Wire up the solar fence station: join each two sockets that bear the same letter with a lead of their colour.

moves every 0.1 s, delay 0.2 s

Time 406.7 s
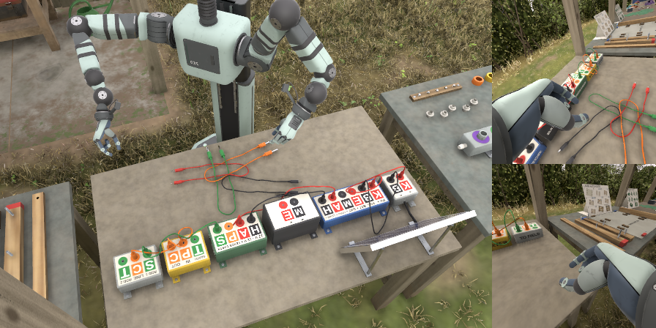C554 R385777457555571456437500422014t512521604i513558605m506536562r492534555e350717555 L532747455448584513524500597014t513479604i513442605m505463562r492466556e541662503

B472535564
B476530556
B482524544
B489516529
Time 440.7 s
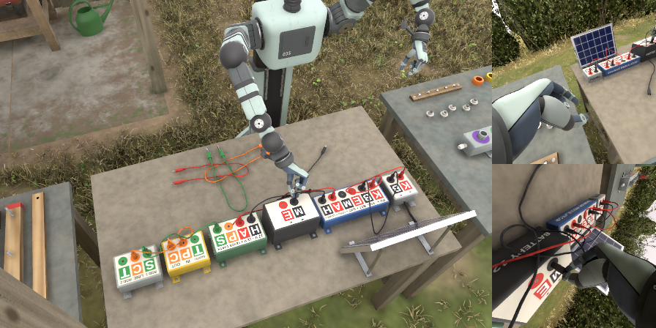C554 R539772411495570429596522515000t513531605i516545606m505537553r492536547e488694491 L653747537451584477458500591014t513479604i513442605m505463562r492466556e628662575

Rt500496499i498505499m500499506r500498507
Rt500490500i498512500m500499507r500499506
Rt500489500i498513500m500500506r500499505
Rt500492500r500500503
Rt500497500i499503500
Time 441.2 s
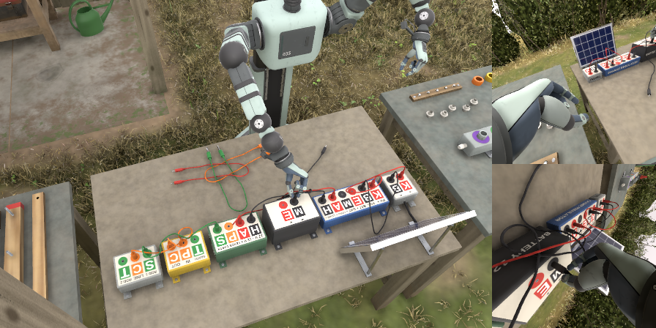C554 R539772411495570429596522515010t513523605i514555605m505536560r492534553e488694491 L653747537451584477458500591014t513479604i513442605m505463562r492466556e628662575

Rm500500501r500500501
hold
Rt500501500
R499497503
R499491509
R501484516501501500500
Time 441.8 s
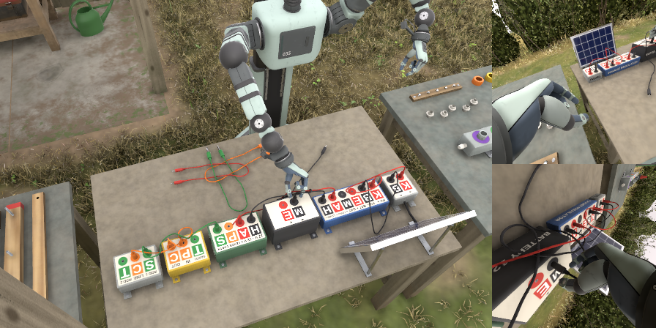C554 R539772411495570429596522515014t513520605i513558605m505537562r492534555e488693491 L653747537451584477458500591014t513479604i513442605m505463562r492466556e628662575

R505481523504503500500
R509482528508505500500
R510487528512508500500
R511492526515509500500
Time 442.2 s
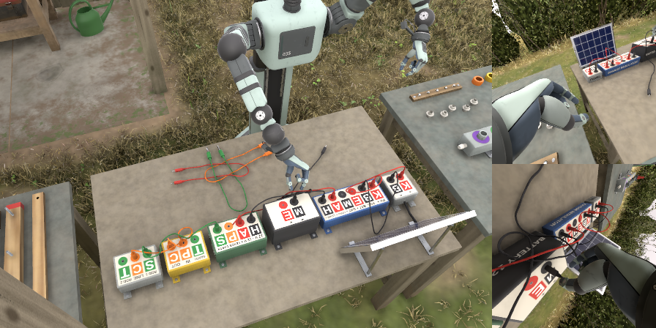C554 R540766418493573432597521513014t513521605i513558605m505537562r492534555e488685496 L653747537451584477458500591014t513479604i513442605m505463562r492466556e628662575

R512496525516510500500
R512498525516510499500
R512500525516509498500
R512502525516509498500
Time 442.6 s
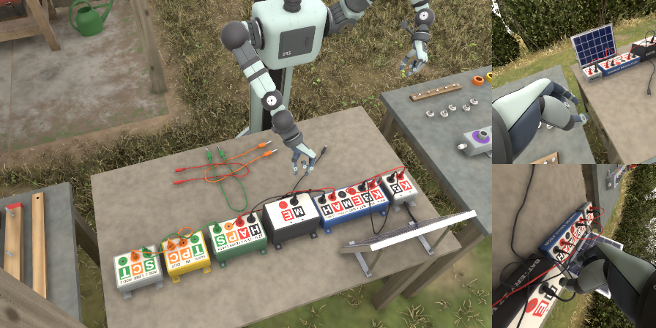C554 R546763430486586450598518504014t513521605i513558605m505537562r492534555e491680499 L653747537451584477458500591014t513479604i513442605m505463562r492466556e628662575

R512504524516509498500
R512505524516509497500
R513507523516509496500
R512509523516509496500
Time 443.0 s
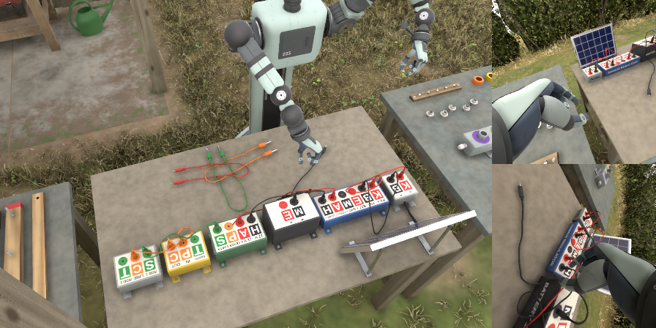C554 R551765441484595474599515494014t513521605i513558605m505537562r492534555e493681498 L653747537451584477458500591014t513479604i513442605m505463562r492466556e628662575

R512509523516509496500
R511510522515508496500
R512512522515508495500
R512513522516508494500
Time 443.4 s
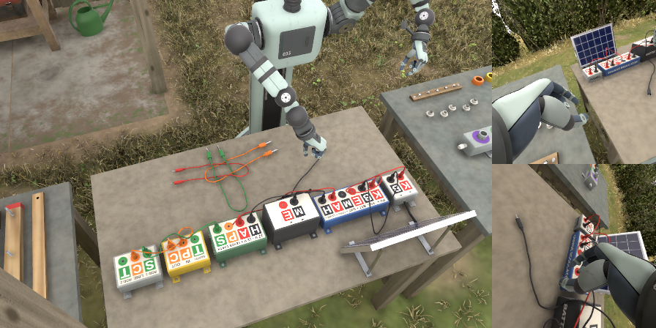C554 R558769452488599500598512484014t513521605i513558605m505537562r492534555e492685495 L653747537451584477458500591014t513479604i513442605m505463562r492466556e628662575

R511514522516508494500
R510516521515509493500e491524488
R510517520515508493500e491527488
R510518519515508493500
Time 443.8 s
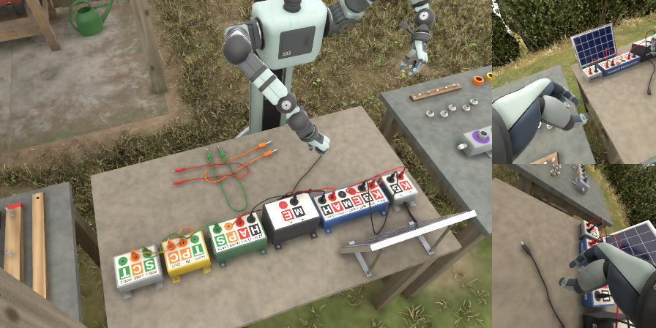C554 R563775461498597524596508475014t513521605i513558605m505537562r492534555e490693491 L653747537451584477458500591014t513479604i513442605m505463562r492466556e628662575

R510519519515508492500
R510520519515508491500
R508522517515507491500
R508523516514507491500
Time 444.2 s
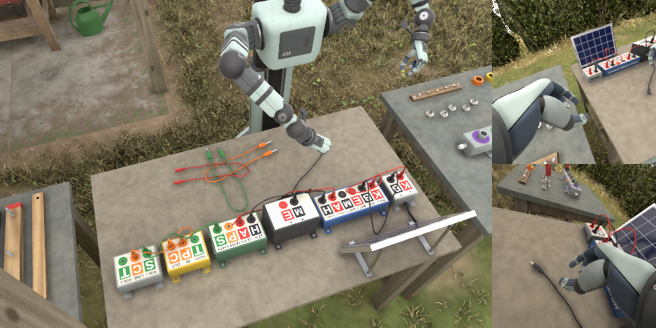C554 R568783470512589544593505465014t513521605i513558605m505537562r492534555e486705487 L653747537451584477458500591014t513479604i513442605m505463562r492466556e627662575

R507525514514508491500
R506526513512507492500
R504527510508504494500
R503522507
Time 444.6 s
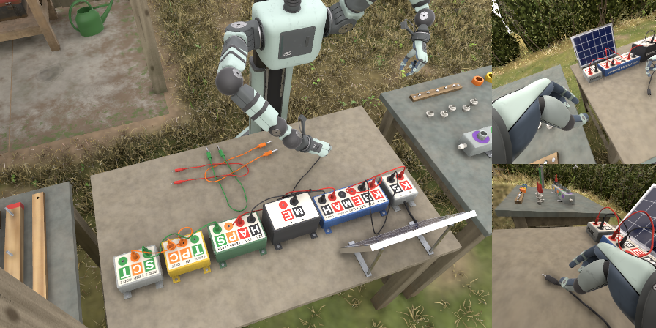C554 R573794477529575560589501455014t513521605i513558605m505537562r492534555e484720484 L653747537451584477458500591014t513479604i513442605m505463562r492466556e627662575

R501512505501501499500
hold
hold
hold
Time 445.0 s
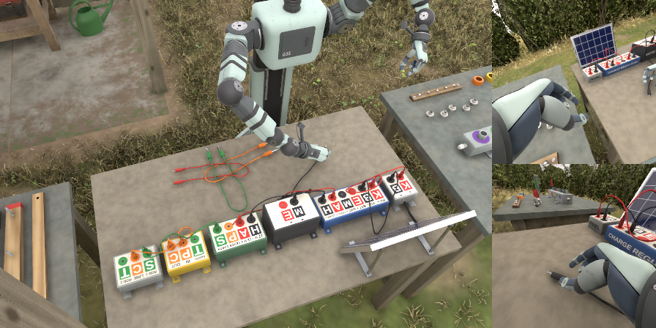C554 R574802479533571562588500453014t513521605i513558605m505537562r492534555e485726484 L653747537451584477458500591014t513479604i513442605m505463562r492466556e627662575

hold
hold
R499499499
R498499499
hold
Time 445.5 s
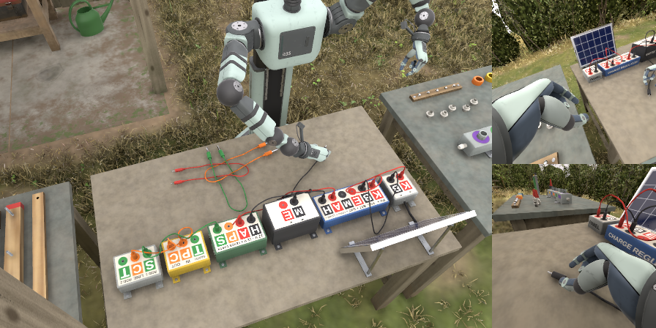C554 R574801479533571562588500453014t513521605i513558605m505537562r492534555e485726484 L653747537451584477458500591014t513479604i513442605m505463562r492466556e627662575

hold
hold
R501504504t500497500i500502500
R503508507
R503510508t500498500
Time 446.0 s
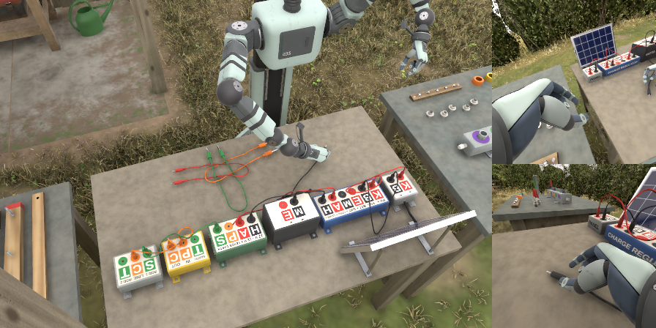C554 R574802479533571562588500453015t513520605i513559605m505537562r492534555e485727484 L653747537451584477458500591014t513479604i513442605m505463562r492466556e627662575

R503509506
R502509505
R501507504
R501506503
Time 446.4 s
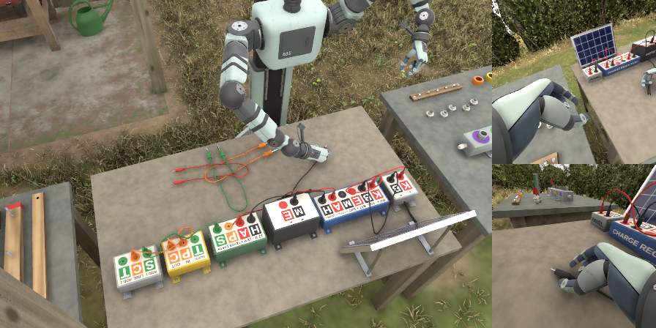C554 R576806482533571562588500453017t512518605i513560605m505537562r492534555e487730484 L653747537451584477458500591014t513479604i513442605m505463562r492466556e627662575

R500506502
hold
R499502502
Ri499500500
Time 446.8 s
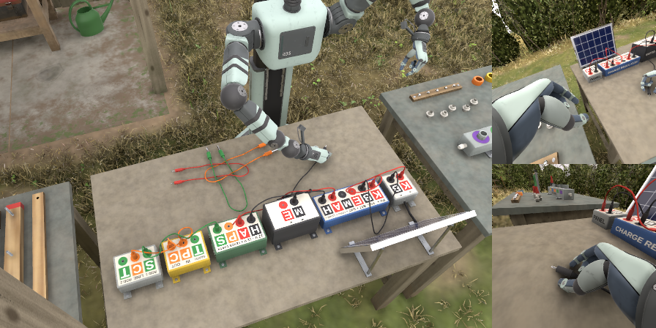C554 R576808482533571562588500453017t514518605i513560605m505537562r492534555e487731484 L653747537451584477458500591014t513479604i513442605m505463562r492466556e627662575

Rt498500500
Rt498502500i499499500
Rt499505500i500496500
hold
Rt499505500i500495500
Rt499505500i500495500
Rt499505500i500495500
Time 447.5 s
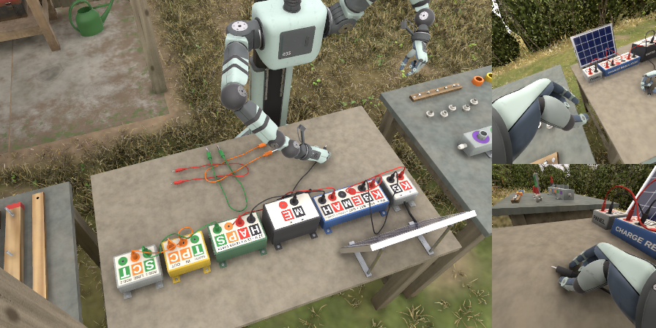C554 R576808482534571562588500453013t514522605i513558605m505537562r492534555e487731484 L653747537451584477458500591014t513479604i513442605m505463562r492466556e627662575

Rt499505500i500494500
Rt499505500i500494500
Rt498506500i500493500
Rt498506499i500492499
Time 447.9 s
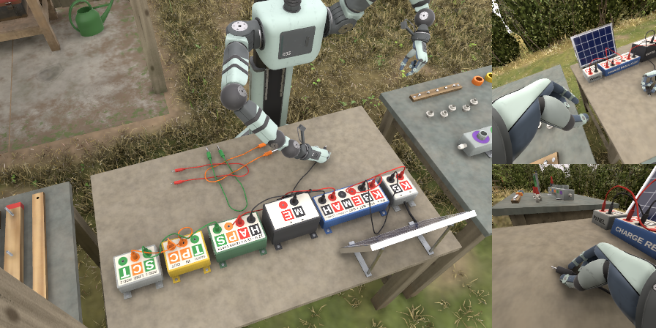C554 R576808482534571562588499453005t514527605i513554606m505537562r492534555e487731484 L653747537451584477458500591014t513479604i513442605m505463562r492466556e627662575

Ri501491499
Rt499506498i501492498
Rt500512496i502486495m500500498r500500498
R498500501t501518493i503481492m500500497
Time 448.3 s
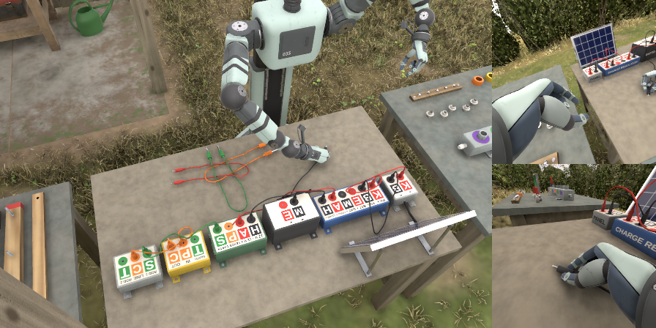C554 R576808482534571562588499453002t514529605i513551607m505537562r492534555e487731484 L653747537451584477458500591014t513479604i513442605m505463562r492466556e627662575

R498498501t501519493i503481492r500500497
R499495501m500500497
R499492501t501513495i500487494m500500497r500500498
Rt502509497i498490496r500500498
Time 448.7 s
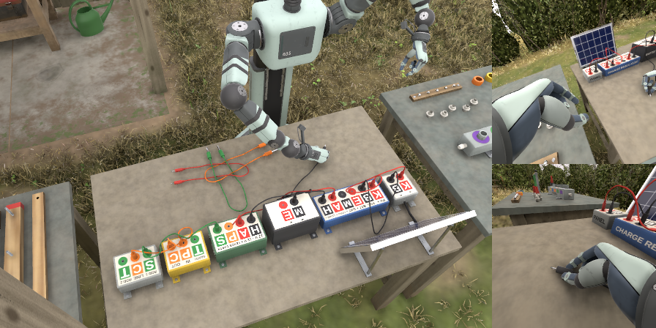C554 R576808482533571562588500453000t512531605i517549606m505537559r492534552e487730484 L653747537451584477458500591014t513479604i513442605m505463562r492466556e627662575

Rm500500497r500500498
Rr500500498
Rt502510497m500500498r500500498
hold
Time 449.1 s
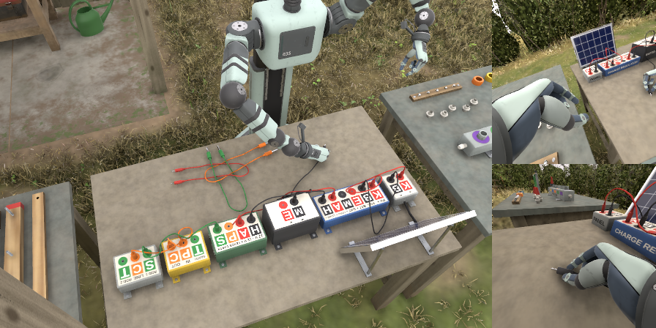C554 R576806482533571562588500453001t512530605i514550606m505537556r492534550e487729484 L653747537451584477458500591014t513479604i513442605m505463562r492466556e627662575

R499498501t502512496i501488496m500501498r500501499
R499492500t502513496i502486496r500501499
R499485499499500500500i502486495
R500479499497499501500t502514496r500501499
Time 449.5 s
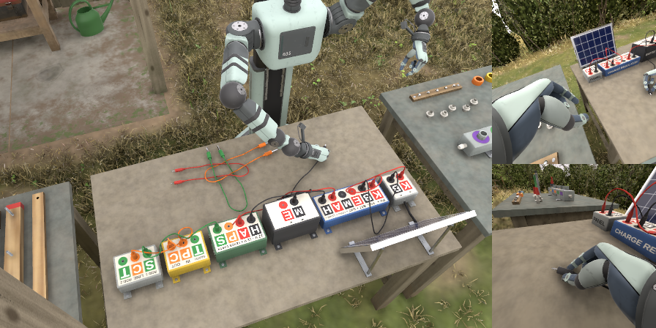C554 R576805482533571562588500453001t512530605i513550606m506538554r492535548e487729484 L653747537451584477458500591014t513479604i513442605m505463562r492466556e627662575

R500477498493497503500
R500474496489495505500e503473501
R501473494486493506500e506468503
R502474492484493506500
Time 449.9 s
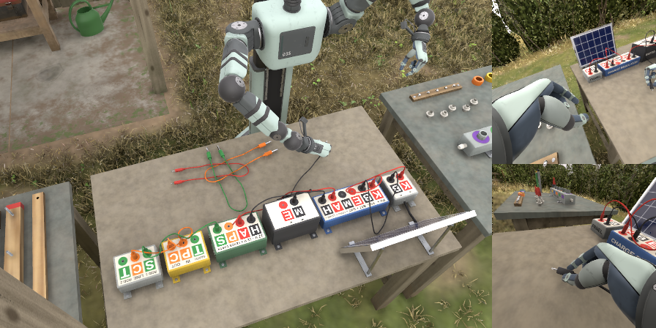C554 R576796481528578556590500456001t511530605i513549606m506538553r492536547e486719484 L653747537451584477458500591014t513479604i513442605m505463562r492466556e627662575

R502476490483493506500
R502477488483493505500
R502478485483493505500
R502480483483493505500
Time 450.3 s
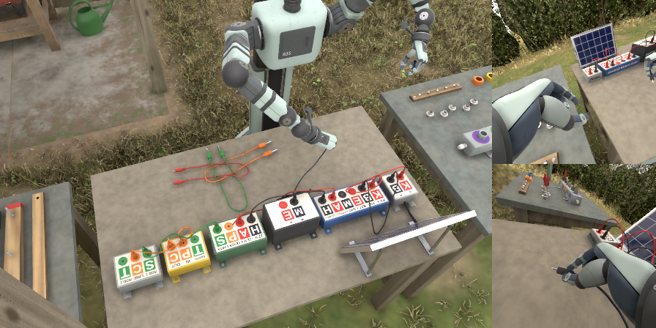C554 R577785476516591538594498466001t511530605i513549606m506538553r492536547e491704487 L653747537451584477458500591014t513479604i513442605m505463562r492466556e627662575

R502483481483493504500
R503486480482493503500
R503487478482493503500
R503489478483493503500
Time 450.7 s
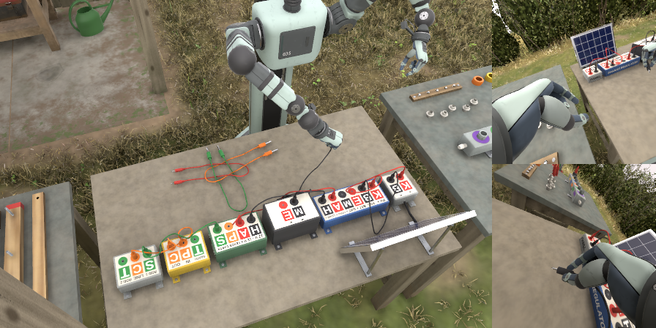C554 R578778467507599514597497477001t511530605i513549606m506538553r492536547e496695490 L653747537451584477458500591014t513479604i513442605m505463562r492466556e627662575

R502492477482493502500
R502494477482493501500
R502496476482494501500
R503499477482494500500
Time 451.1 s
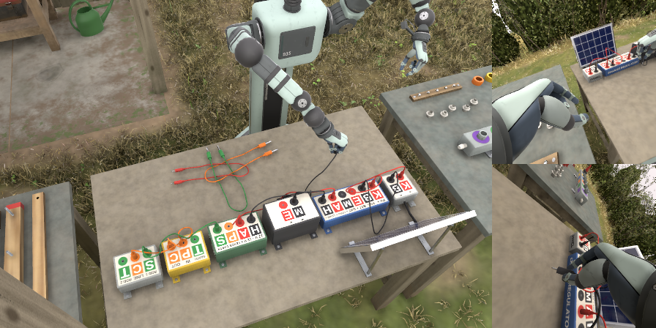C554 R580774456503599488599496488001t511530605i513549606m506538553r492536547e501691493 L653747537451584477458500591014t513479604i513442605m505463562r492466556e627662575

R503501476482494499500
R503503476482494499500
R502504476482494499500
R503507477482493498500
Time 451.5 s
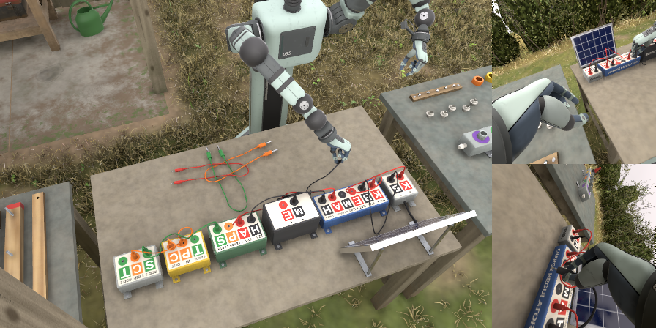C554 R581774444505593463600494498001t511530605i513549606m506538553r492536547e505692493 L653747537451584477458500591014t513479604i513442605m505463562r492466556e627662575

R502510478482493498500e503519492
R502512478482494497500t502516494i503485494m500500499
R502514479484495497500t502514495i503486495
R502517481489496498500t502516494i502485494
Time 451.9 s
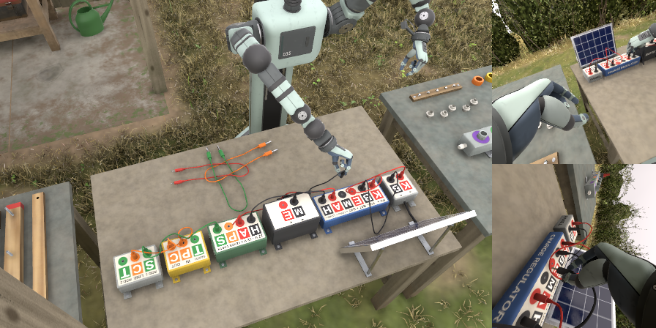C554 R583778433512579440599493510001t511530605i513549606m506538553r492536547e507699490 L653747537451584477458500591014t513479604i513442605m505463562r492466556e627662575

R503518483493498498500t502514495i501486495
R502511490497499499500
hold
hold
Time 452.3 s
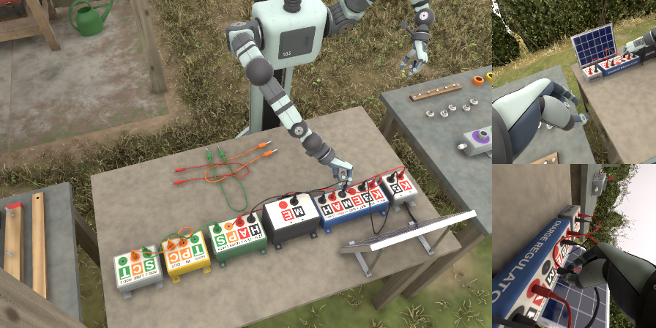C554 R585785425515572432599493515001t511530605i513550606m506538552r492536547e509708488 L653747537451584477458500591014t513479604i513442605m505463562r492466556e627662575

R498499502
hold
hold
R498502501500500499500
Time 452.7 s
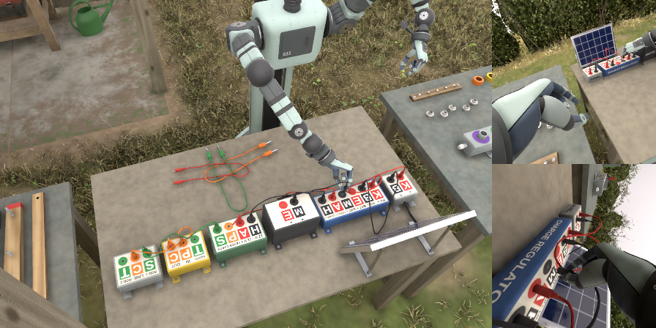C554 R585785426515572432599493515001t511530605i513550606m506538552r492536547e509708488 L653747537451584477458500591014t513479604i513442605m505463562r492466556e627662575

R498503502
R498503502t502513496
R498502501
R499503501
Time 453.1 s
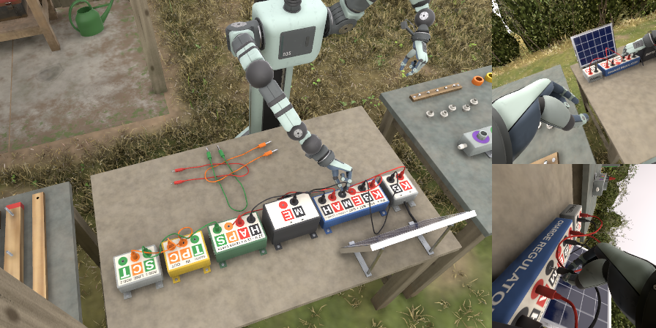C554 R584786426516571432599492515001t511530605i513550606m506538552r492536547e509709487 L653747537451584477458500591014t513479604i513442605m505463562r492466556e627662575

R499504501
Ri502487496
Rt502513496
hold
